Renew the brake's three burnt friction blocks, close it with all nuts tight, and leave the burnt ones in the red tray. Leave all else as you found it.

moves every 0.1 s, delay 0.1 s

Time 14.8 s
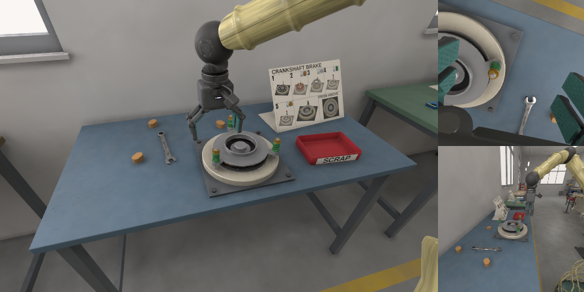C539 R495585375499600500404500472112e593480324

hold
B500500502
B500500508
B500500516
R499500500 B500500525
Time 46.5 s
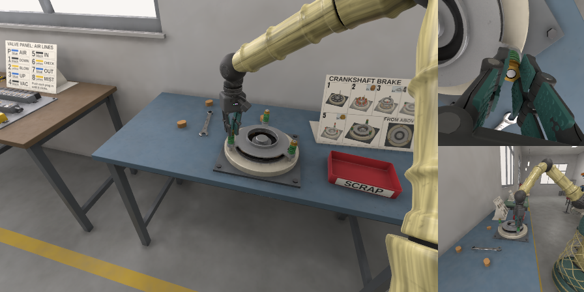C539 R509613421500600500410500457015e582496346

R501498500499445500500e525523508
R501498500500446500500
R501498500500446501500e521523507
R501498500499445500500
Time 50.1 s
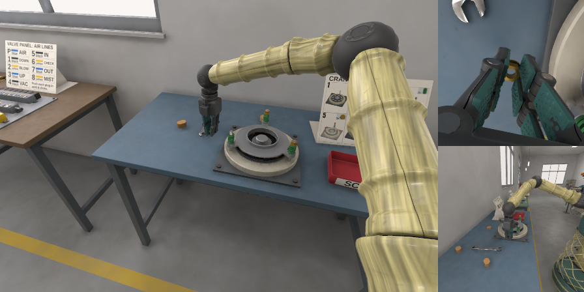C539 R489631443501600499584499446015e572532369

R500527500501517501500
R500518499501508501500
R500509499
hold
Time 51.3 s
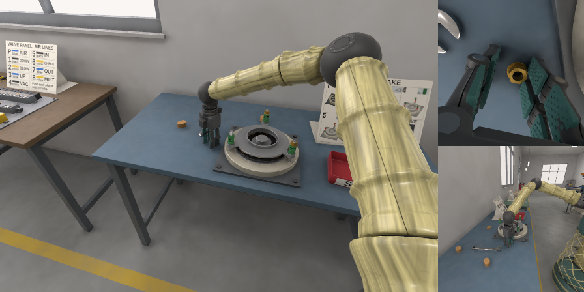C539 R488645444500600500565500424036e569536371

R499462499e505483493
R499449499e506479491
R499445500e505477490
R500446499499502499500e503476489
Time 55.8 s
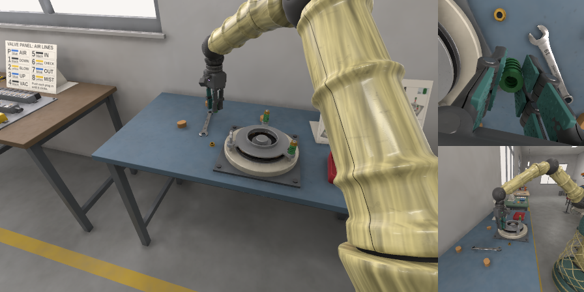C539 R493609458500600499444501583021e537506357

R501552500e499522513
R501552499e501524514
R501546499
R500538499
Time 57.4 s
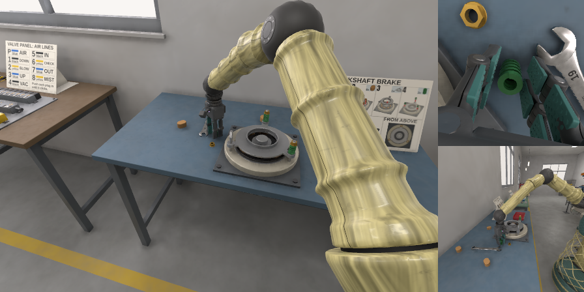C539 R493642459500600500449500586035e533522366

R500478500500503500500
R500468500500509500500
R502459500500520500500e498478488
R508453500500533500500e496474485
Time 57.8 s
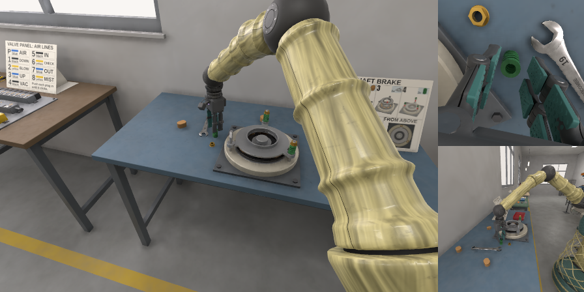C539 R493632460500600500457500591035e533517363

R515452500500542500500e494472483
R524455501500546500500e495474483
R534464502500547500500e499479485
R543474503500547500500e503484489
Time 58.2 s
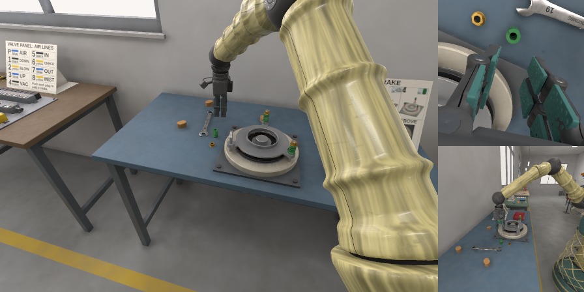C539 R501613460500600500519500598035e532506356

R549484503500544499500e506488493
R552492503500540499500
R553497502500538500500
R553499502500537500500
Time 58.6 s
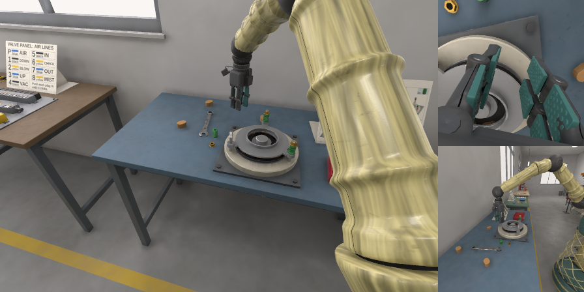C539 R522607461500600500574500567035e534500353

R552499503500536499500
R550500502500534499500e502503502
R541499502500528499500e492505502
R528499501500519499500e484506502
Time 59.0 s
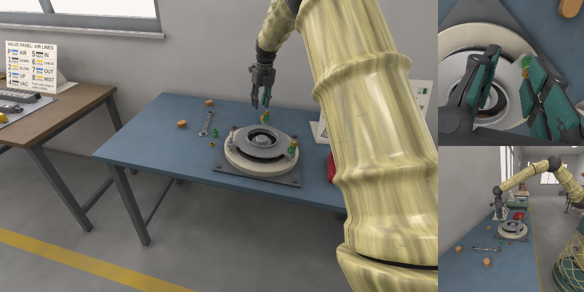C539 R544607462499600500598501521035e537500353

R514499501500510499500e485506502
R505500500
hold
hold
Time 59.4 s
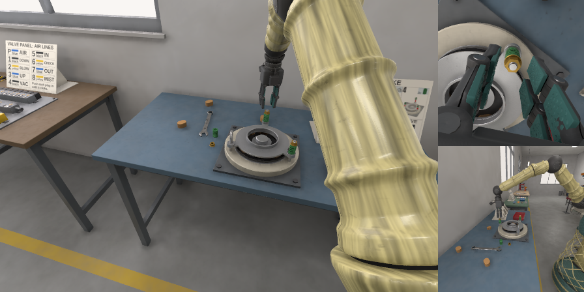C539 R550607463500600500600500508035e533502354

hold
R497499500
hold
R497499500
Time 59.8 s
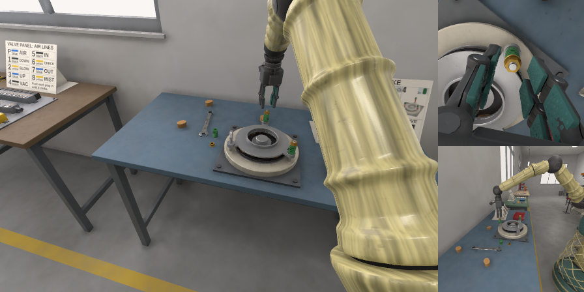C539 R550607463500600500600500508035e533502354

hold
hold
hold
R501503499500496500497
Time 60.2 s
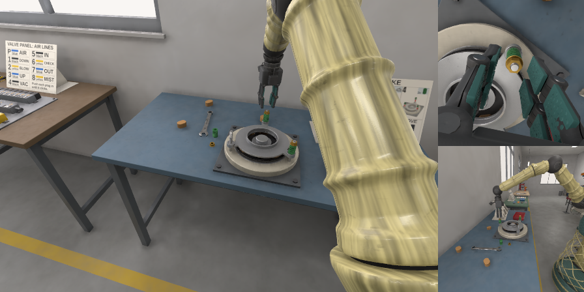C539 R549607463500600500600500508035e532502354

R502508498500491500500
R503512497500488500500
R503515498500488500500
R502514499500492500500
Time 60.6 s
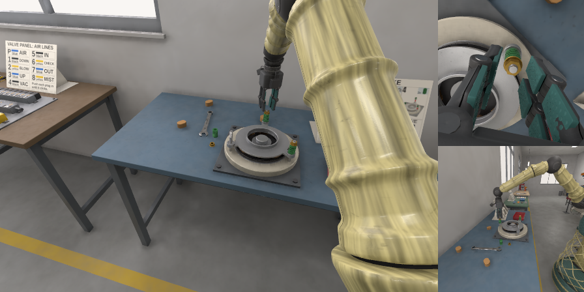C539 R550610462500600500598500521032e534502354

R500511499
R499506499
R500502499
hold
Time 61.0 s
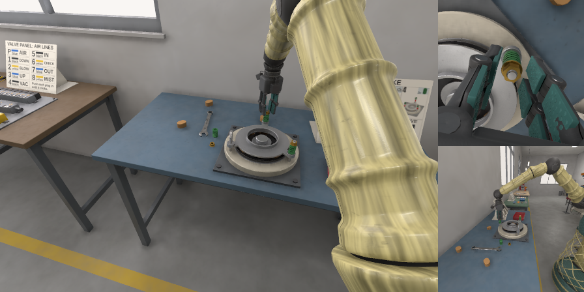C539 R551615462500600500597500526032e535504355

hold
hold
R499499500
R500499500
hold
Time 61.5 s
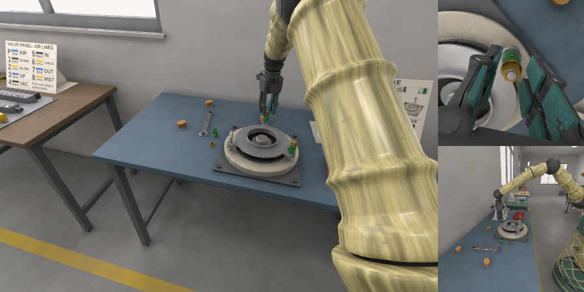C539 R551615462500600500597500526032e535504356

R501500499
hold
hold
hold
R499499500500500500468
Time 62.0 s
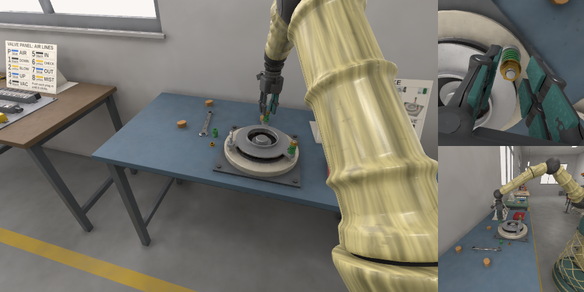C539 R551615462500600500597500526032e535504356

hold
hold
hold
hold
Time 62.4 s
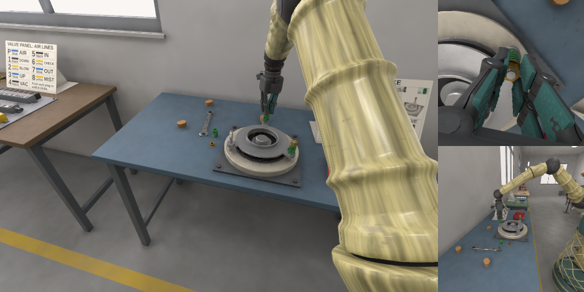C539 R551615462500600500597500526015e535504355

hold
R500500499500493500500
R500500499500480500500
R500500499500466500500
R501500499500455501500
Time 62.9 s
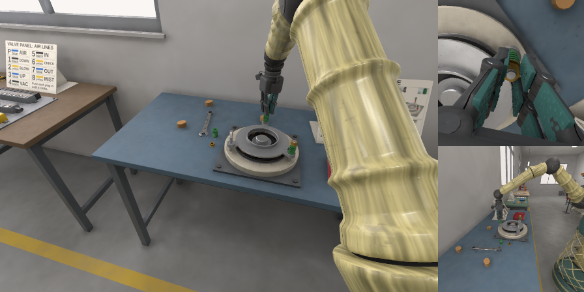C539 R551615462501600500593499538015e537503355

R501500499499449501500e533497500
R501500500499447500500
R500500500499446500500
R501500499499446501500
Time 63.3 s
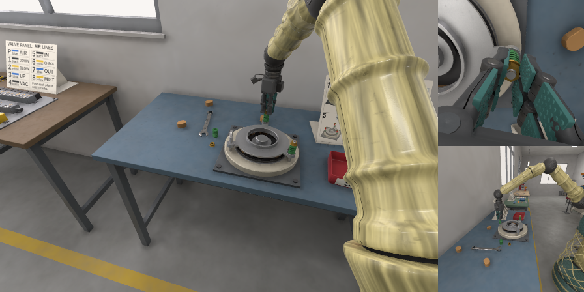C539 R551614462501600501545499589015e548502355

R502500499499447501500e536503500
R502500499499447500500
R502500499499447500500
R501500499499447500500
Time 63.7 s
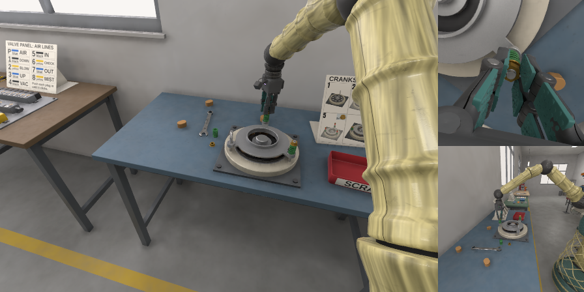C539 R551614462500600501467499595015e562502355

R502500499499447500500e531509501
R502500499499447500500
R502500499499447500500
R502500499499447500500e527513502
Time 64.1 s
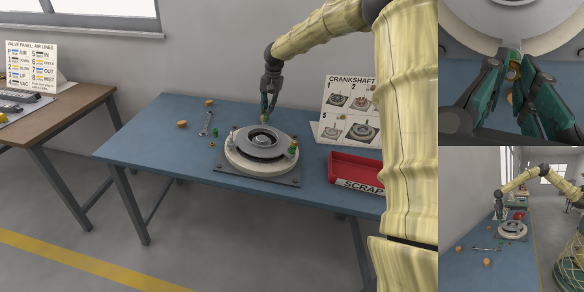C539 R551614462500600501410500543015e574506355

R502500499499448500500
R502500499499447500500
R502500499499447500500
R502500499499447500500e522516503
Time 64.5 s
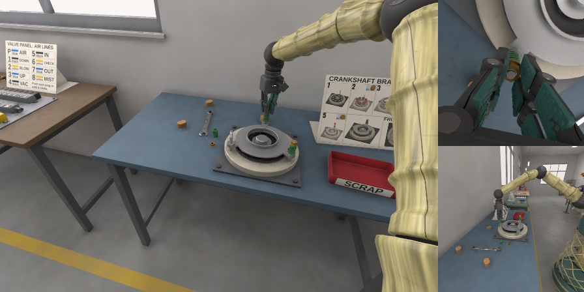C539 R551614462500600501406500466015e584511355

R502500499499447500500
R502500499499447500500
R502500499499448500500e517515502
R501500499499448500500
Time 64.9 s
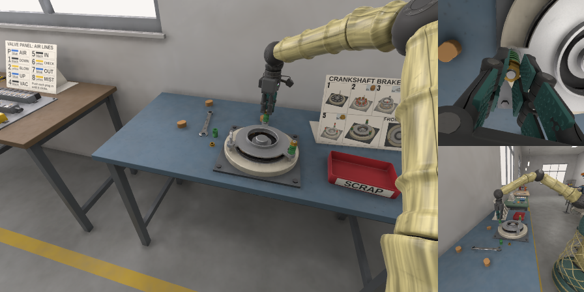C539 R551614462500600501459501409015e592516356

R502500499499448500500
R500500499499447500500e513515502
R501500499499447500500
R501500499499447500500
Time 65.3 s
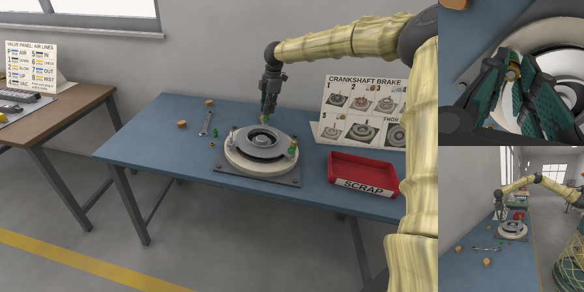C539 R551614462500600501535500406015e598522356

R501500499499447500500e511514502
R501499499499446500500
R501499499499447500500
R500499499499448500500e508512501
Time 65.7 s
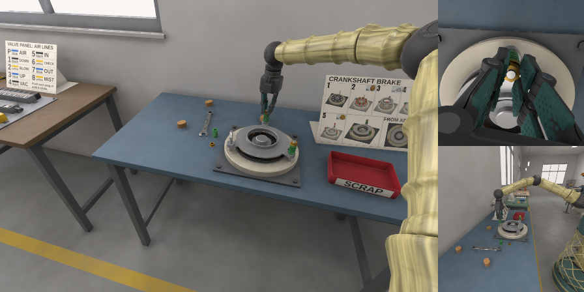C539 R551614462500600500592500460015e603528357

R500499499499452500500
R500499499499460500500
R501499499500473500516
R501499499500488500500
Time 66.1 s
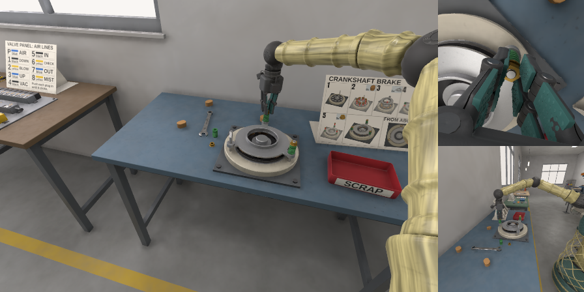C539 R551614462500600500596500529015e605532357

hold
hold
R498500500
hold
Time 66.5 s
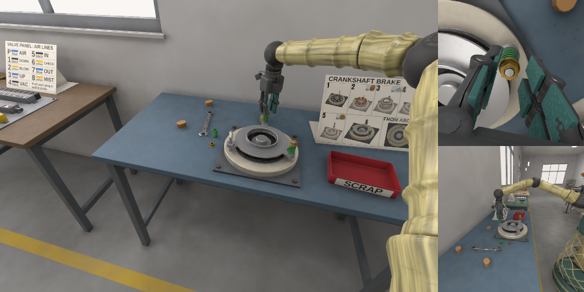C539 R551613462500600500592500539031e606532357

hold
hold
R500500499500513500500
R499500499500528500500e498497500
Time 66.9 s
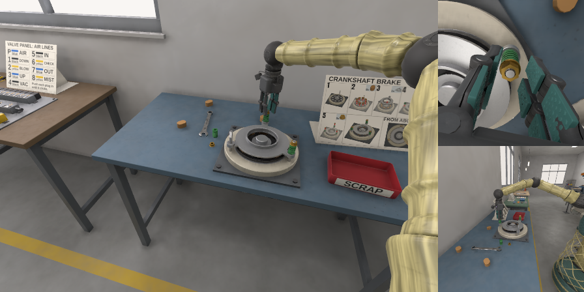C539 R551614462500600500593500537031e605532357

R499499500500541500500
R500499500501548500500
R500499499501552500500e493489499
R499499499500554500500
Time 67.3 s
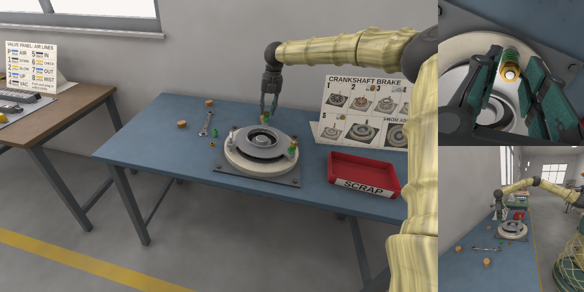C539 R551614462500600500597500475031e604529357

R500499499500555499500e491489499
R500499499501554499500
R500499499501554500500
R500499500501554500500e488488499
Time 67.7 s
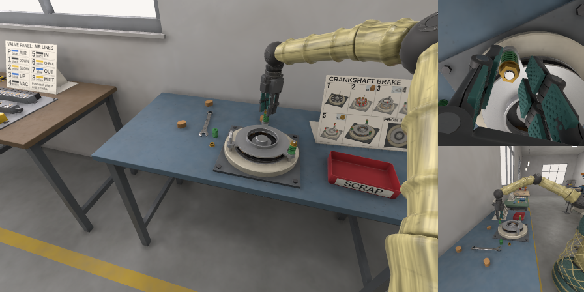C539 R551614462500600500539500408031e599523357

R500499500500555500500
R498500500500555500500
R498499499500554499500e484487499
R500498499501554499500
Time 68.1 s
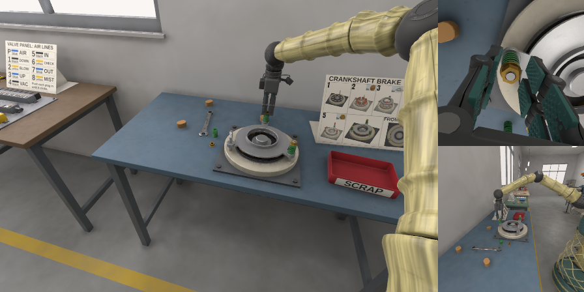C539 R551614462500600500469500405031e594518356

R501499499501555499500
R499499500500554500500
R498499500500554500500e481488500
R499499500501554500500
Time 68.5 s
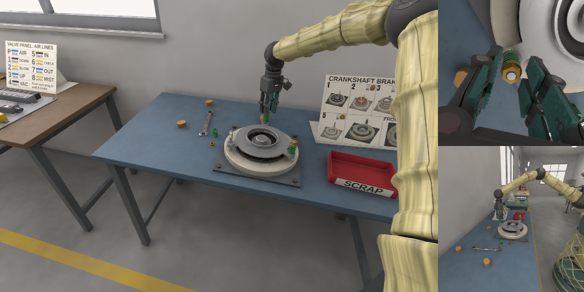C539 R551614462500600500409500457031e586512356

R500500499501554500500
R500499499500555500500e476489499
R499499500500555499500
R499499500500554499500
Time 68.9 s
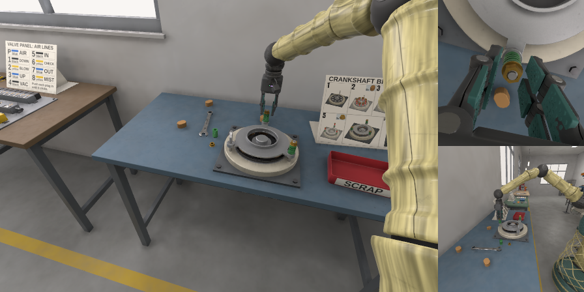C539 R551614462500600500411500546031e574506355

R499499499501555500500e474491499
R501499499501555500500
R500499500500554500500
R498499500500554500500e470495501
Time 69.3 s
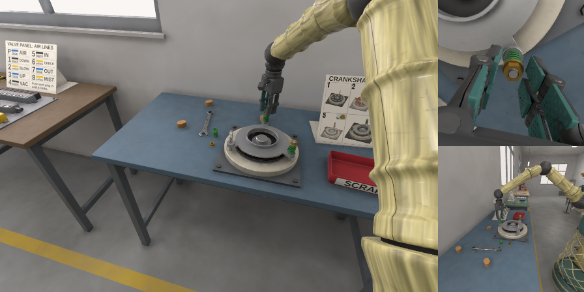C539 R551614462500600500463500593031e565503355

R498500500500554499500
R500500499500554499500
R500499499501554499500e471499500
R499499499501554499500
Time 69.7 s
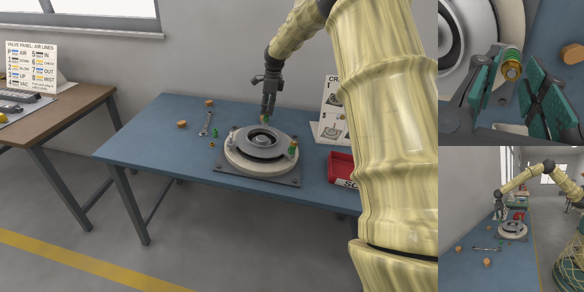C539 R551614462500600500542500591031e552502355

R500499499501555500500
R499500500501554500500
R499500500500554500500
R500500500500553500500e454514502
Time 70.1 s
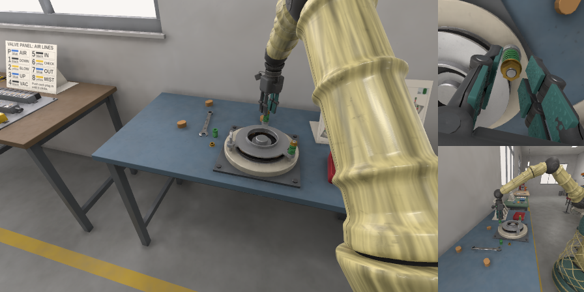C539 R551614462500600500595500532031e539502355

R500499500500542499500e449518502
R498500499500527499500e449523502
R501500499500520499500e443534504
R500500500500515500500e449536504
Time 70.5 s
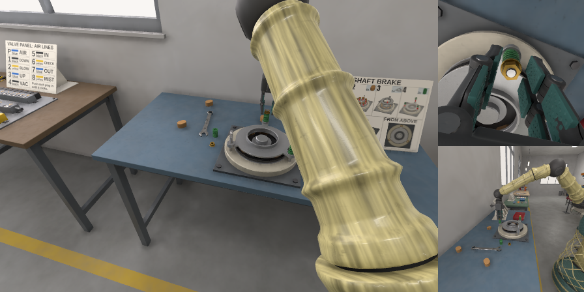C539 R551614462500600500597500477031e520509356

R497499501
hold
hold
R500501500500500499469
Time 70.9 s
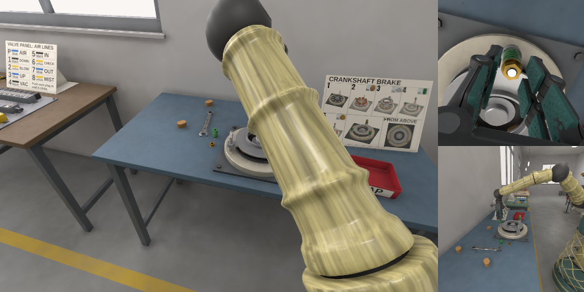C539 R551614462500600500595500467031e506519357

hold
hold
hold
R499499499500492501500
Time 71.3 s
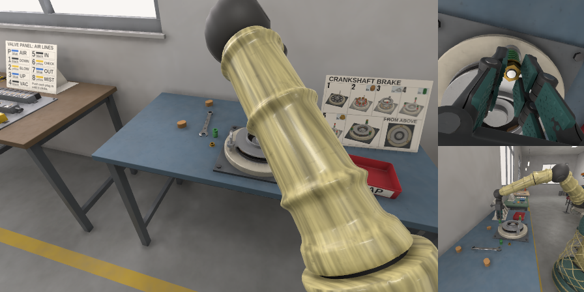C539 R551615462501600500594499467018e506519357

R499499499500479501500
R500499499500465501500
R500499499500454500500e514488498
R499499499499448500500
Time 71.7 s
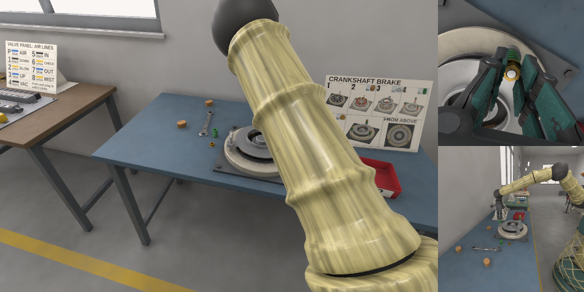C539 R551614462500600500600500504018e509516357

R499499499499445501500
R500499499499445501500
R500499499499445501500
R499499499499445501500
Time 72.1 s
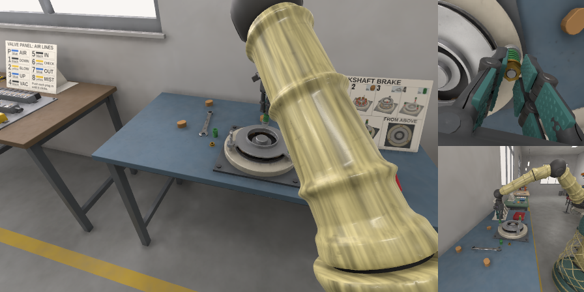C539 R551614462501600501566499575018e517510356

R500499499499445501500
R500499499499445501500
R500499499499445501500
R500499499498445501500
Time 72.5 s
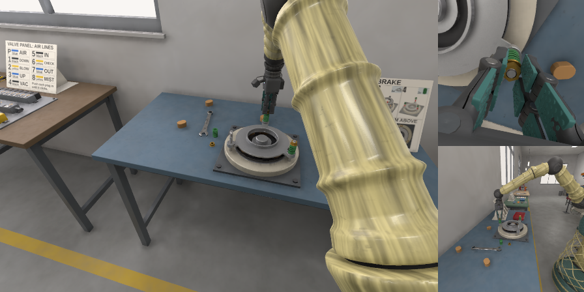C539 R551614462501600501490499600018e529505355

R500499499498446500500
R500499499499446500500
R500499499499446501500
R500499498499446501500
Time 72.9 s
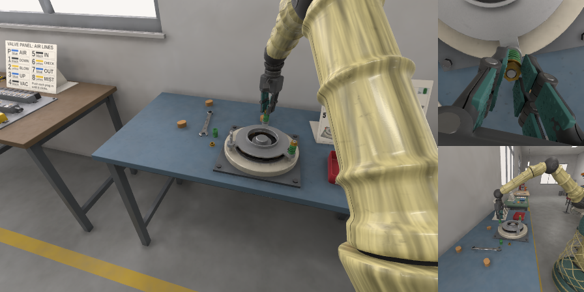C539 R551614462501600501421500561018e541502355

R500499498499446501500
R500499498499445500500
R500499498499445500500
R500499498499445500500
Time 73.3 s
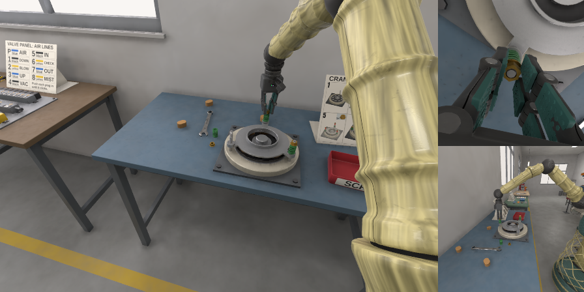C539 R551614462501600501401501485018e555501354

R501499498499445501500
R501499498498446501500
R501499498498446500500
R501499498499446500500
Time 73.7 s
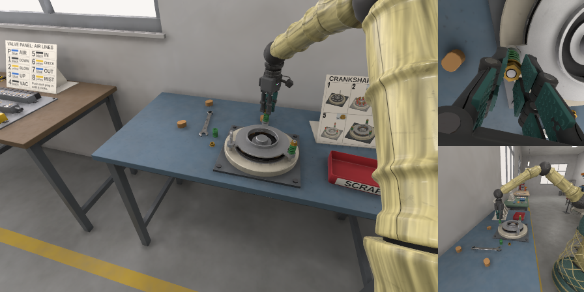C539 R551613462500600500443500418018e568504355

R501499498499446500500
R501499499499445500500
R501499499499445501500
R501499499499445501500
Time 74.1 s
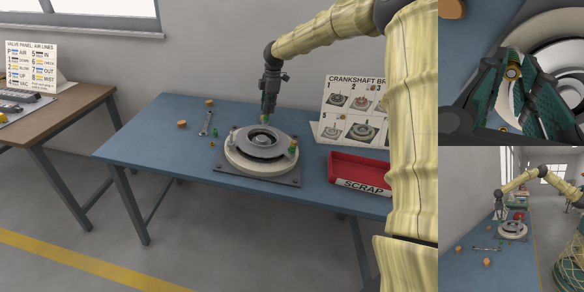C539 R551613462501600501521501402018e579508355

R501499499499446500500
R501499499499446500500
R500499499499446500500
R500499499499445500500
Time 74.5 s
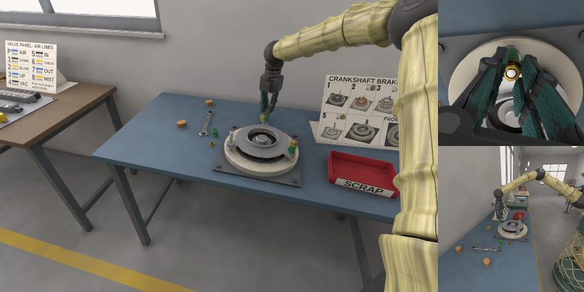C539 R551613462500600500585500448018e588513355

R499499500499445500500
R499499500499455500500
R499499500500471500500
R499499500500482500500
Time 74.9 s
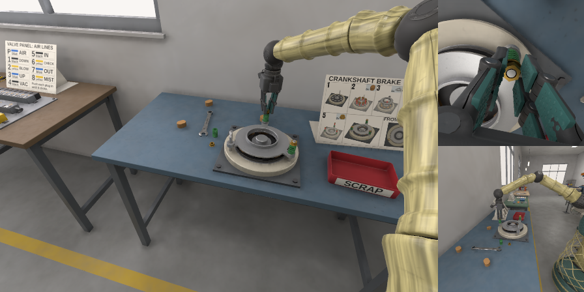C539 R550613462500600500599500517018e594519356

R499500500500486500500e508508501
R498500499500487501513e522524503
R499500500500491501500e524528503
hold
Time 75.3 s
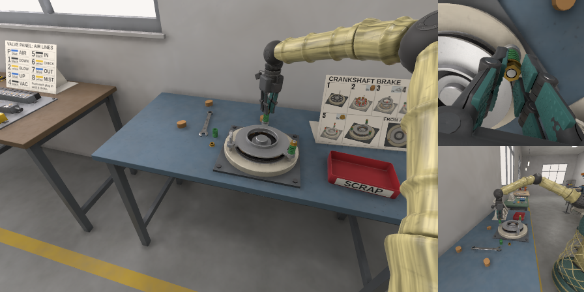C539 R550613462500600500593500537023e599524357

R499499499500499500500
hold
R501499499
hold
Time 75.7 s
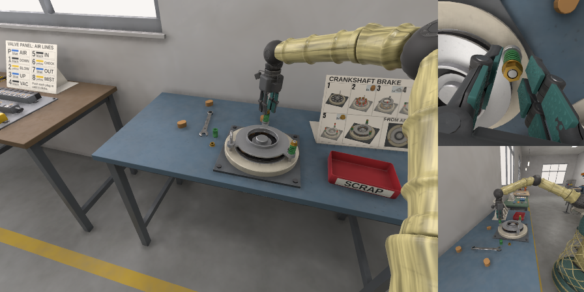C539 R551613462500600500592500539031e602527357

hold
hold
hold
R498499499
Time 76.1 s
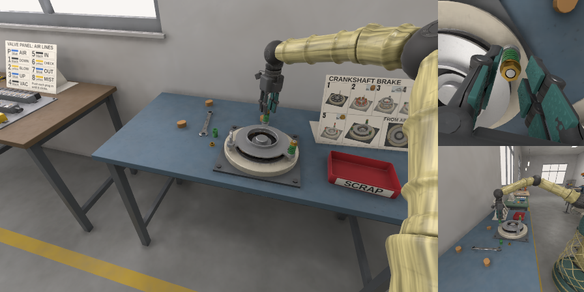C539 R551613462500600500592500539031e603527357

R498500500500504500500
R499500500500517500500
R499499499500530500500e496495500
R499499499500542500500
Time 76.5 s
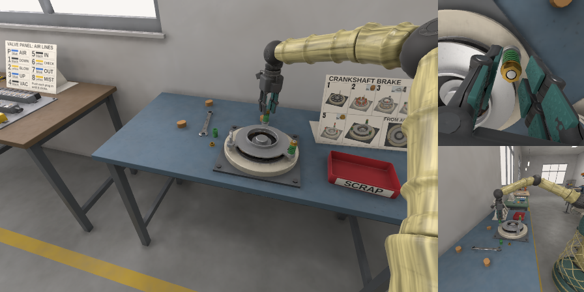C539 R551613462500600500597500523031e602527357

R500499499501550499500
R499499499501553499500
R499499499501554500500e489488499
R500499500501555500500
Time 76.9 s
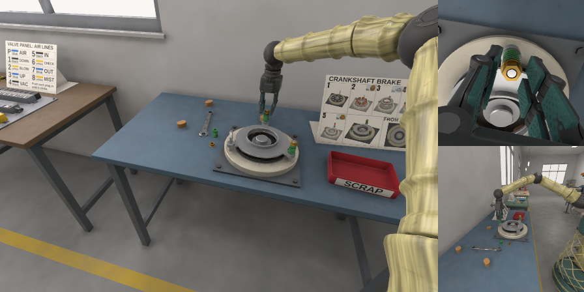C539 R550613462500600500587500451031e598522356

R502500500500555500500e488489499
R500499499500556500500
R499499499500556499500
R498499499500555499500
